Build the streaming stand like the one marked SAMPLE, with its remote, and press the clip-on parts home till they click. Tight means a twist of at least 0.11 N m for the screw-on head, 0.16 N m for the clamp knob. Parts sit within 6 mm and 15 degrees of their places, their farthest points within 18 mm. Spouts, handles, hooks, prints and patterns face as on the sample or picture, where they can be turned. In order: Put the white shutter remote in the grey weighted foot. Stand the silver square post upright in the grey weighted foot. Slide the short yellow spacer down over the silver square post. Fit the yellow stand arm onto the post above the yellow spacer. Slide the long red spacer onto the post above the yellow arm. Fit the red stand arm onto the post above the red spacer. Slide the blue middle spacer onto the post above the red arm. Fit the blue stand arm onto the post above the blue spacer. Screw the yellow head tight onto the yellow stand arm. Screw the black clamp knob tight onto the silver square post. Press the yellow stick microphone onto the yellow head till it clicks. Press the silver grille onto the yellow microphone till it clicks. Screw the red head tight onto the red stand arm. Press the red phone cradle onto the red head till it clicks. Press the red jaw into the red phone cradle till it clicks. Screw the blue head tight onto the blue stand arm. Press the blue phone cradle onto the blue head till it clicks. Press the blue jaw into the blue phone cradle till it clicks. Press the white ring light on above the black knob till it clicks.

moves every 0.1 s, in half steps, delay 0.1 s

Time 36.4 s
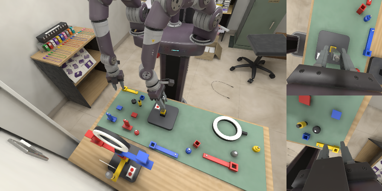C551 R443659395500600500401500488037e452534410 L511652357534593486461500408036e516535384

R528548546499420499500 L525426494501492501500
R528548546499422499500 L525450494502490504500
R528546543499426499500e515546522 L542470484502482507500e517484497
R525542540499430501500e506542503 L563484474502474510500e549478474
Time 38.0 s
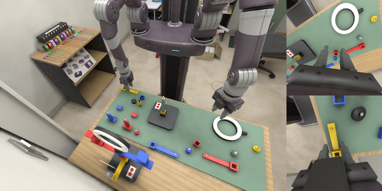C551 R453678411500600500457500409037e453551411 L569642329500600501546500411036e568524365

L500498503
hold
hold
hold
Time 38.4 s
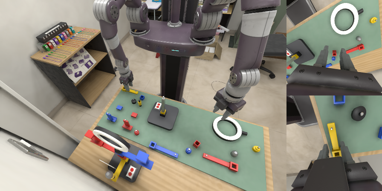C551 R453678411500600500457500410037e453551411 L570642328500600500548500412036e569524365

R500498503 L499498501
L497498503
hold
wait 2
R497516503
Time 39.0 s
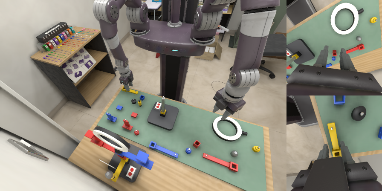C551 R453678412500600500457500410037e453551411 L570642328500600500548500412036e569524365

R494534503
R494538503
R496530502499500501500
R500518503
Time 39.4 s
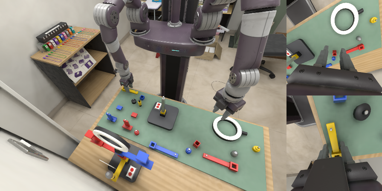C551 R452683412500600500457500410037e451556410 L570642328500600500548500412036e569524365

R501508501500500500463
hold
hold
R500498503
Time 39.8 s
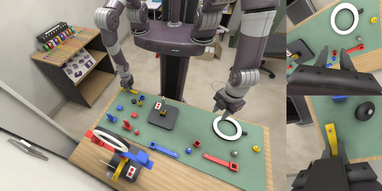C551 R452686412500600500457500410021e451559410 L570642328500600500548500412036e569524365

R500494503
R500476500499498501500
R504454493499494501500
R519430474500476500500
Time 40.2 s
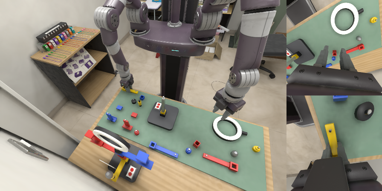C551 R452684411500600500458500409021e451557410 L569642328500600500548500412036e569524365

R532416451501458499500e551418487 Le500502500
R540406434501446499500e557410483 Le499502501
R546402428501444499500e561412497 L500500500e499502501
R544400426500444500500e563418515 Le497504500
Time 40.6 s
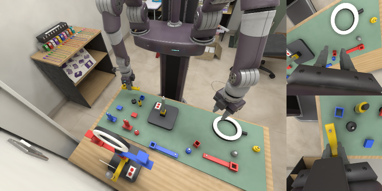C551 R458668402500600500482500402021e461541409 L570642328500600500548500412036e569524365

R546402428500444500500e557426518 Le499502501
R554404427500444497500
R563408427500444497500
R577422430501440499500
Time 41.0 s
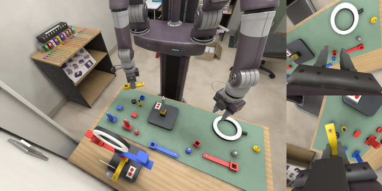C551 R468648387499600500521500402021e473525412 L570642328500600500548500412036e569525366

R594438435501434499500
R611460445500432497500
R622478455500434497500
R623492462499436499500
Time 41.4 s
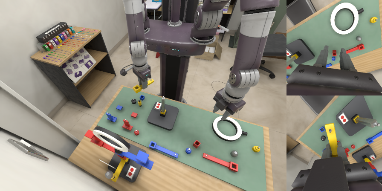C551 R487635374499600500562501421021e485520413 L570642328500600500548500412036e569525365

R615498468499442499500
R591500476500456497500
R562498484500470497500
R531498493500484497500
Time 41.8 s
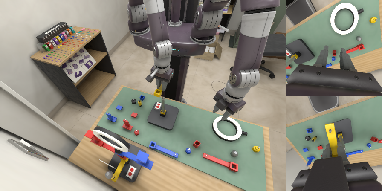C551 R510634366499600500587501451021e497524410 L570642328500600500548500412036e569525366

R511498500499494499500
hold
hold
hold
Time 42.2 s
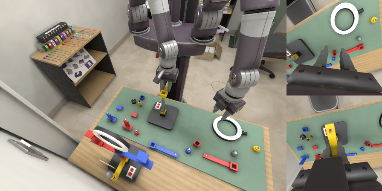C551 R514634365500600500591500458021e499525410 L570642328500600500548500412036e569525366

R499500501
R497506500
R499520499
R499528499
R499526501
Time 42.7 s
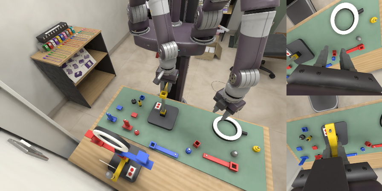C551 R514636365500600500591500458021e500526409 L570642328500600500548500412036e569525366

R499520501
R499518504
R499512504
hold
